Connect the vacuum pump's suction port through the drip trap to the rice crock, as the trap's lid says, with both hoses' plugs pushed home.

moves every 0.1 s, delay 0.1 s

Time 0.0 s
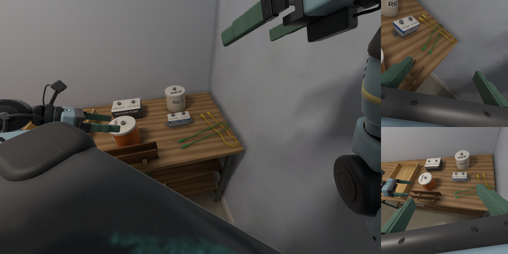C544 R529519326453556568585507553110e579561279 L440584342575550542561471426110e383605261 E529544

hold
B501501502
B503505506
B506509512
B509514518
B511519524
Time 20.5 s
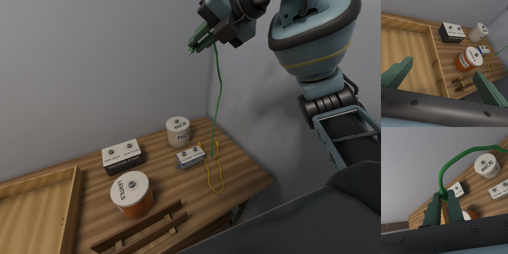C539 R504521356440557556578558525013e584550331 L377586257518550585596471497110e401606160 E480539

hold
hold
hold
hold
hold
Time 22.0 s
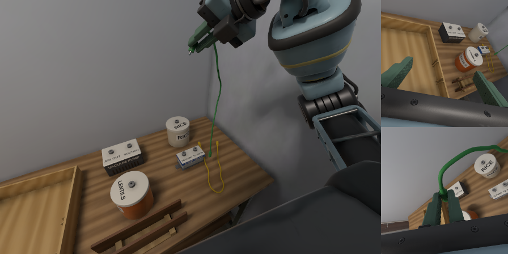C539 R504521356440557556578558525013e584550331 L377586257518550585596471497110e401606160 E480539

hold
hold
hold
hold
hold
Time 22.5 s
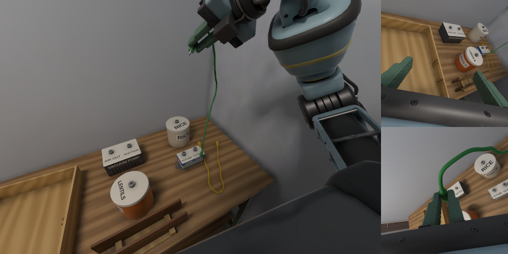C539 R504521356440557556578558525013e584550331 L377586257518550585596471497110e401606160 E480539

hold
hold
hold
hold
hold
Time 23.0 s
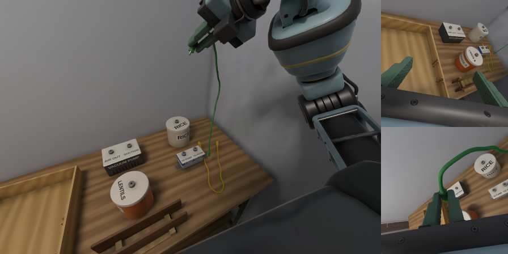C539 R504521356440557556578558525013e584550331 L377586257518550585596471497110e401606160 E480539

hold
hold
hold
hold
hold
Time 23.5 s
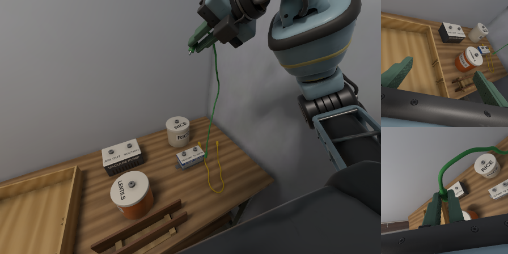C539 R504521356440557556578558525013e584550331 L377586257518550585596471497110e401606160 E480539

hold
hold
hold
hold
hold
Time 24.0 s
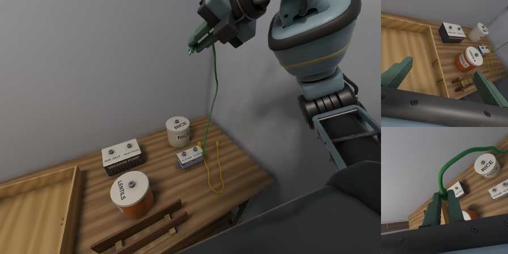C539 R504521356440557556578558525013e584550331 L377586257518550585596471497110e401606160 E480539

hold
hold
hold
hold
hold
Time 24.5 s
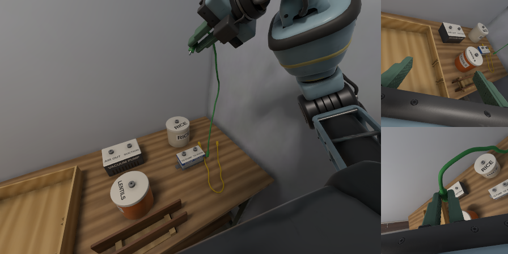C539 R504521356440557556578558525013e584550331 L377586257518550585596471497110e401606160 E480539

hold
hold
hold
hold
hold
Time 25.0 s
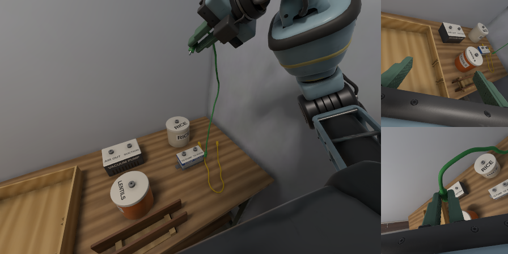C539 R504521356440557556578558525013e584550331 L377586257518550585596471497110e401606160 E480539

R498502493
R496505484e505494498
R491511471502499498500e506491498
R487517460503499497500e501492500
R483528457504498496500e498492500
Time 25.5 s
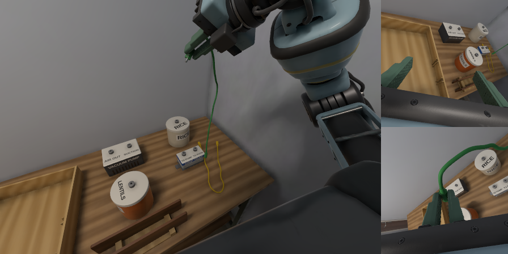C539 R501524346441557557579556526013e585548331 L377586257518550585596471497110e401606160 E480539

R479537462506498495500e493498502
R477546479507497494500e487510504
R476551496508497492500e486521504
R476553513508497492500e489527502
R476549522509497493500e493527500
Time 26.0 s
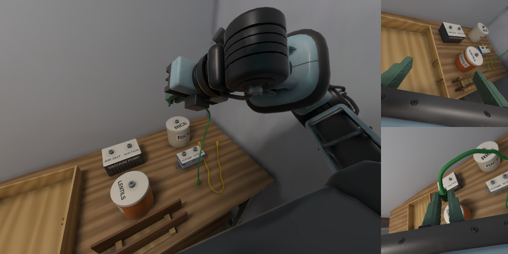C539 R489547335445556562583543536013e581552332 L377586257518550585596471497110e401606161 E480539

R477549529508497493500e495528500
R477545531507497493500e493524499
R475545534507498494500e490522499
R474543535507498494500e487520499
R472544534506498494500e483519499
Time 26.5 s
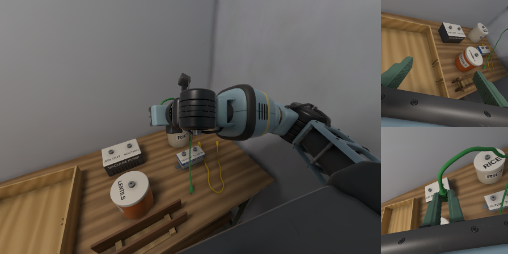C539 R476573351449554567586526544013e576565332 L377586257518550585596471497110e401606160 E480539

R470543532506498495500e478517499
R468542531506498495500e474516498
R466542529505499495500e469516497
R462541525505499495500e463515496
R460542521505499495500e459515494
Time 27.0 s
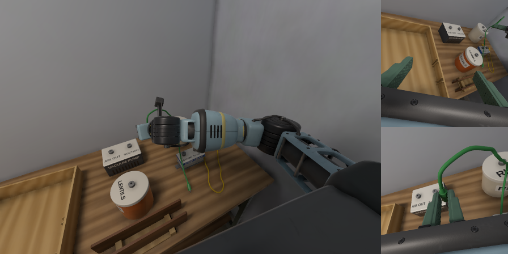C539 R458597368453553571586512549013e563574331 L377585257518550585596471497110e401606161 E480539

R458541517504499496500e455507493
R456539512504499496500e451495493
R456536507503499497500e448491490
R457533503502499497500e447496484
R463525500502500498500e454500481
